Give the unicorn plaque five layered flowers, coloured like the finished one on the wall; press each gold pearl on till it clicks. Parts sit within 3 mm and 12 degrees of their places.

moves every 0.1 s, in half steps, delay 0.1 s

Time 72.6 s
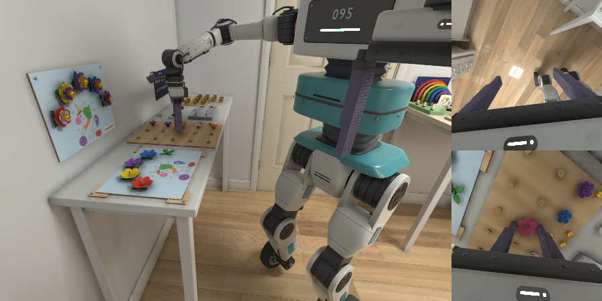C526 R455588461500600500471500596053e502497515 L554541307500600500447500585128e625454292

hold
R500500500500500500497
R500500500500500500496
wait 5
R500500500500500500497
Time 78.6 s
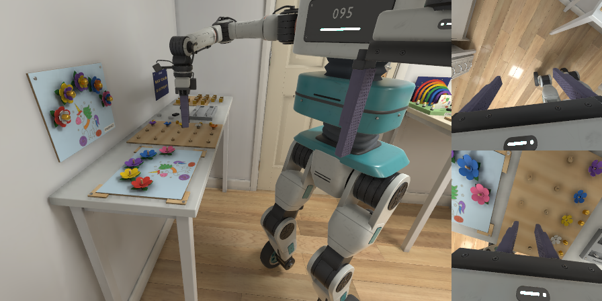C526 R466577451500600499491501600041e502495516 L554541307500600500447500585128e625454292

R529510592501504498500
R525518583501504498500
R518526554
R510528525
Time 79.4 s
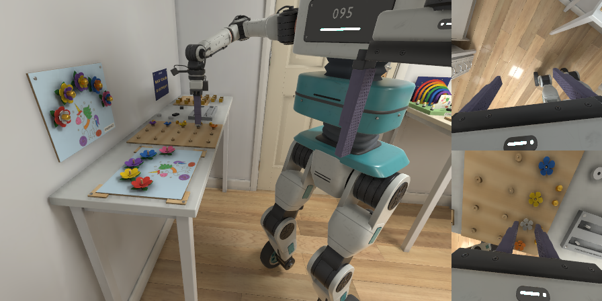C526 R474583475500600499494501600041e520492529 L554541307500600500447500585128e625454292

R498512499
R498522499500502500500
R500520500
R501514498
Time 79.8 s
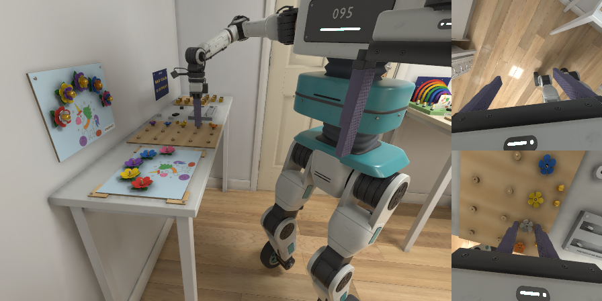C526 R474587474500600500495500600041e519493529 L554541307500600500447500585128e625454292

hold
hold
R498500499
R498500499500500500497
R500500500
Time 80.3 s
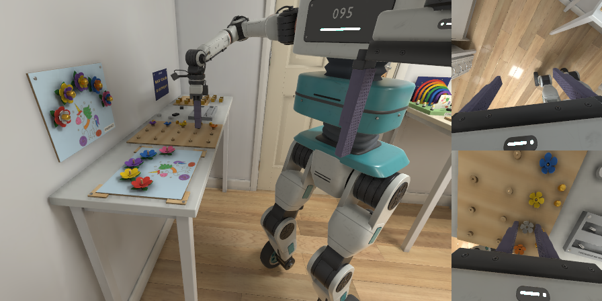C526 R474588474500600500495500600041e519493528 L554541307500600500447500585128e625454292

hold
hold
R500500500500500500496
R500500500500500500497
hold
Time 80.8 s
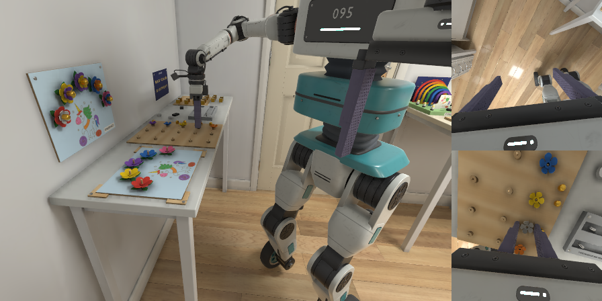C526 R474588474500600500495500600037e519493528 L554541307500600500447500585128e625454292

R500500500500500500497
hold
R500500500500500500497
hold
hold
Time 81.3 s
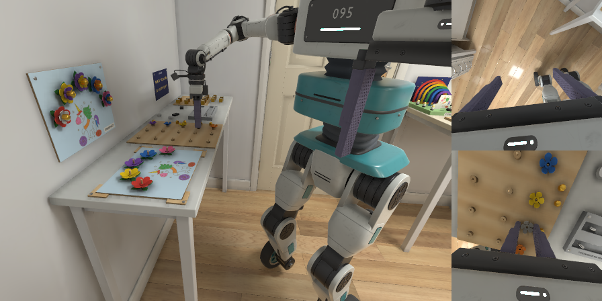C526 R474588474500600500495500600031e519493528 L554541307500600500447500585128e625454292

R500492500
R500478500
R496462483500500500497
R489448457500500500508
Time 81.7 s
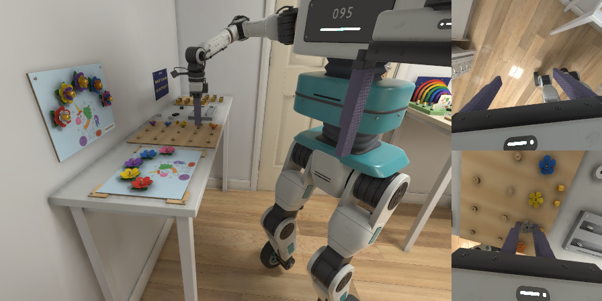C526 R474583473500600499495501600030e519492529 L554541307500600500447500585128e625454292

R482454432
R481476412
R477492402500500500508
R476498401e422508433
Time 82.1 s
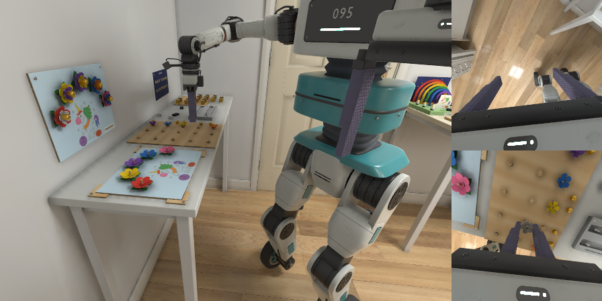C526 R469576455500600500495500600030e506495519 L554541307500600500447500585128e625454292

R477500399e427502425
R478500400
R478502400
R476500401
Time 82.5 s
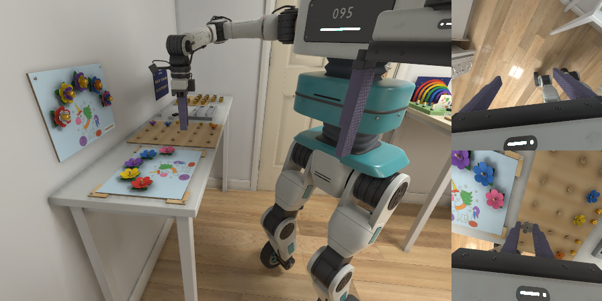C526 R464576433500600500495500600030e491496502 L554541307500600500447500585128e625454292

R477500402
R478500400
R478500400
R477500399
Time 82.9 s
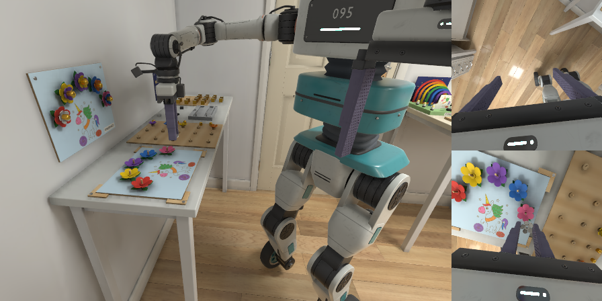C526 R460576414501600500495500600030e484498487 L554541307500600500447500585128e625454292

R476500401
R477500402e487496399
R477500402e496498400
R476498401
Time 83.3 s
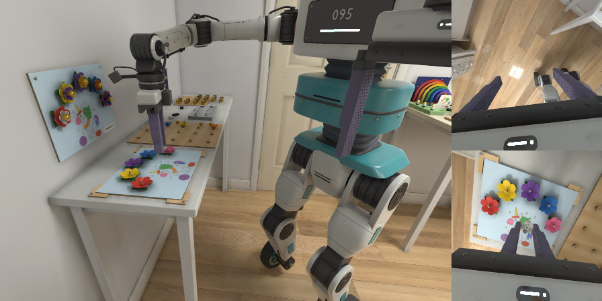C526 R455577392501600500495500600030e479498464 L554541307500600500447500585128e625454292

R477504402
R479514408
R483522427
R488526459
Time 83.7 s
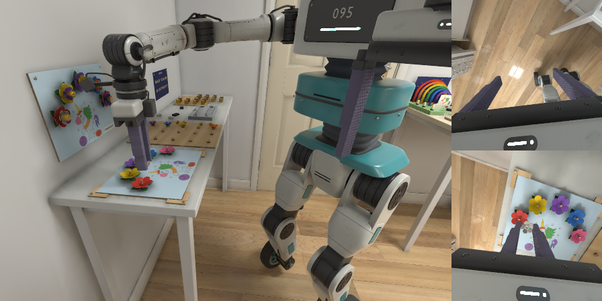C526 R450579369501600500495500600030e483501435 L554541306500600500447500585128e625454292

R494522484
R496512495
hold
hold
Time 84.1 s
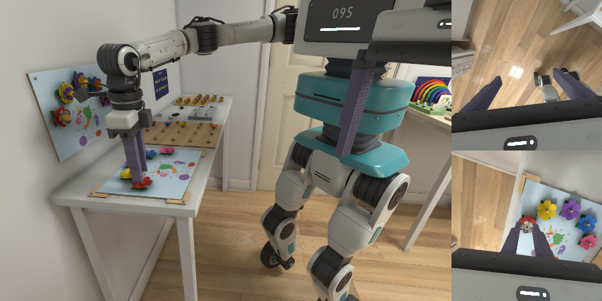C526 R449582367500600499495501600030e485503432 L554541307500600500447500585128e625454292

hold
R501504503
R501508503
R499512502
R498514499
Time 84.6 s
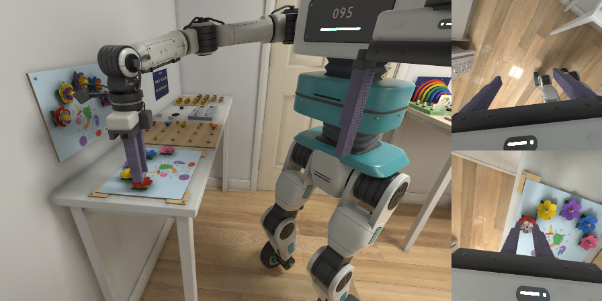C526 R449583367500600499495501600030e485504432 L554541307500600500447500585128e625454292

R501514498
R501518498500498500510
R500514500
hold
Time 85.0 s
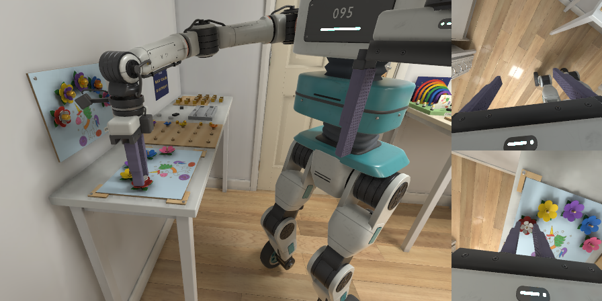C526 R449586367500600500495500600030e485505432 L554541307500600500447500585128e625454292

hold
hold
hold
R500498500
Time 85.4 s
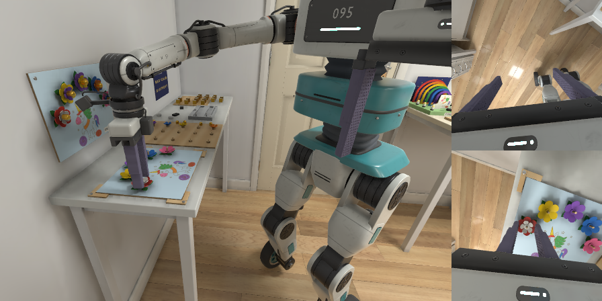C526 R449586367500600500495500600040e485505432 L554541307500600500447500585128e625454292

R499484502
R497468508500502500500
R492456535500504500500
R486456567502506501500
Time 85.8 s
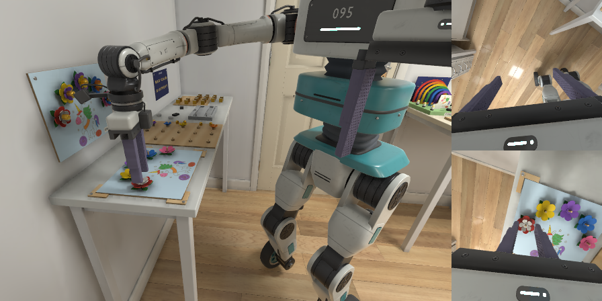C526 R449580370500600500496500600040e483502436 L554541306500600500447500585128e625454292

R479472591502508501500
R477490602500508500500
R476500604500510500500
R476500604500510500500
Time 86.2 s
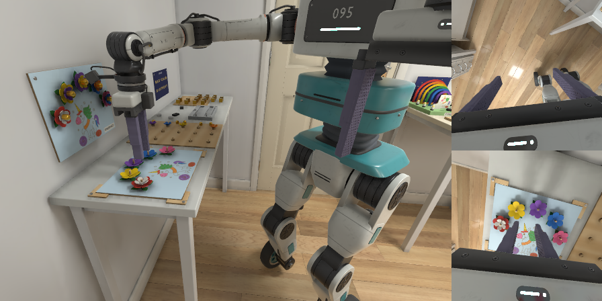C526 R443576392498600500503500600040e479499458 L554541307500600500447500585128e625454292

R478500605502508501500
R478502605502508501500
R476502604500508500500
R476500604500510500500
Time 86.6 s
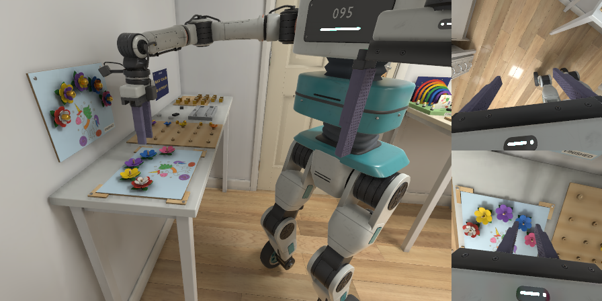C526 R438576415497600500509500600040e481498477 L554541307500600500447500585128e625454292

R477500602502510501500
R477500602502508501500
R476500604502508501500
R478500605502510501500
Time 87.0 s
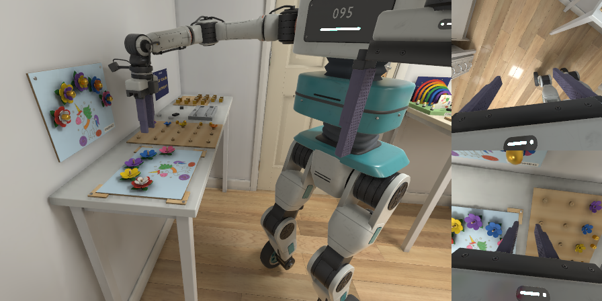C526 R433576438497600500516500599040e486498492 L554541307500600500447500585128e625454292

R478500605500510500500
R476500604500508500500
R476500604502508501500
R477502602501508503500
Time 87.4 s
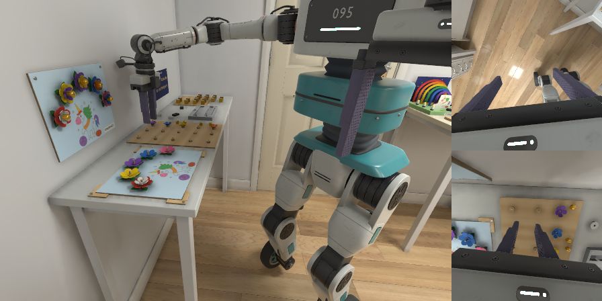C526 R428576461496600501523500597040e492497503 L554541307500600500447500585128e625454292

R478512597501508503500e518496528
R479522589502508501500e512496518
R487530558
R494530527
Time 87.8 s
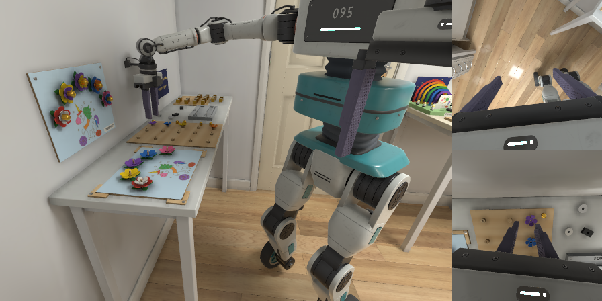C526 R424581479495600501528500596040e495497507 L554541307500600500447500585128e625454292

R499520509
R499506502
hold
hold
hold
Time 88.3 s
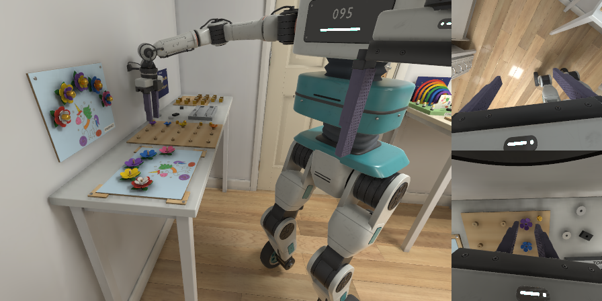C526 R424583480495600501527500596040e495498507 L554541307500600500447500585128e625454292

R498512499
R498522499500502500500
R501522498
R499514497
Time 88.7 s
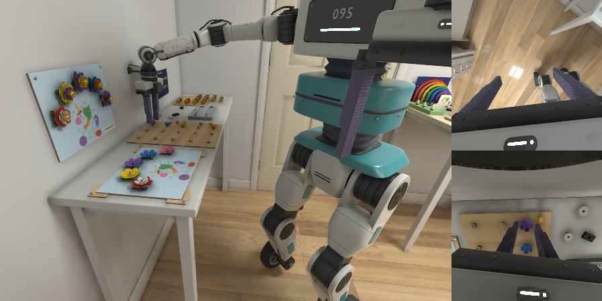C526 R424586480495600502528500596040e494499507 L554541307500600500447500585128e625454292

R500506500
hold
R500500500500500500497
hold
hold
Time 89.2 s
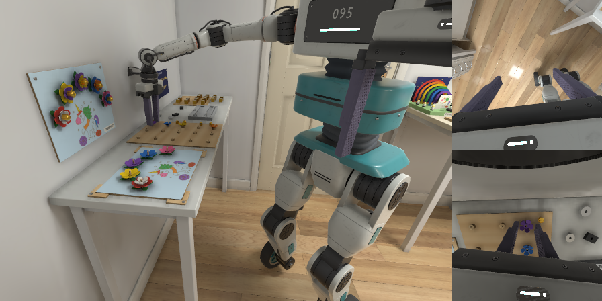C526 R424587480495600502528500596040e494499506 L554541307500600500447500585128e625454292

hold
hold
R500500500500500500497
hold
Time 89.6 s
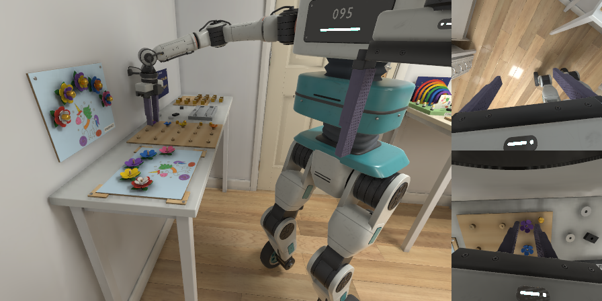C526 R424587480495600502528500596034e494499506 L554541307500600500447500585128e625454292

R500500500500500500497
hold
hold
R500498500500500500497
R500484500
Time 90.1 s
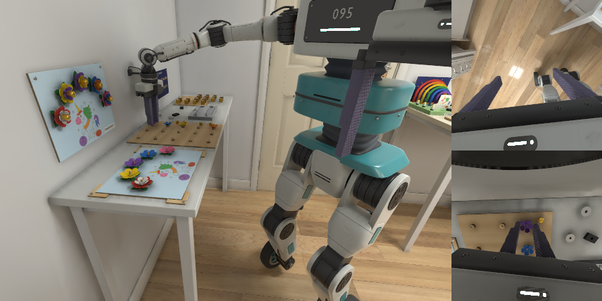C526 R424587480495600502528500596031e494499506 L554541307500600500447500585128e625454292

R502468494
R504454467500502500500
R508448439500506500500
R512464415500508500500
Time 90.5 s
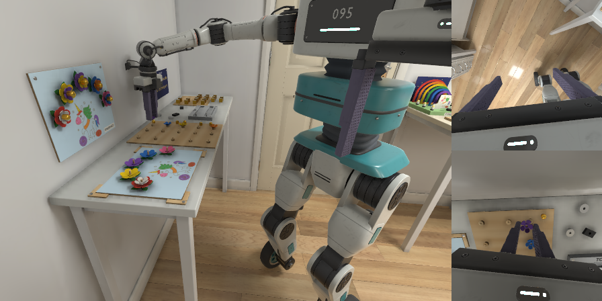C526 R425578473495600501530500595030e494497506 L554541307500600500447500585128e625454292

R514486400500508500500
R515498395500508500500
R515500395500508500500
R515500395500508500500
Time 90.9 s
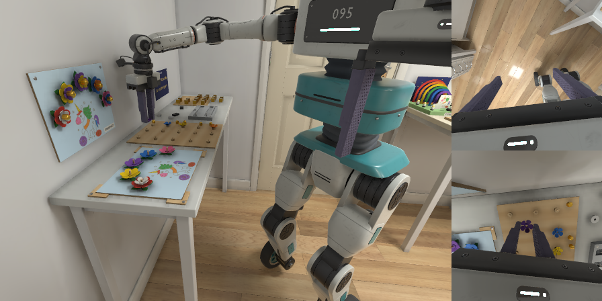C526 R428576451495600502536500593030e488497497 L554541307500600500447500585128e625454292

R516500394498510499500e471498438
R516500394498510499500
R515500395500508500500
R514500397500508500500
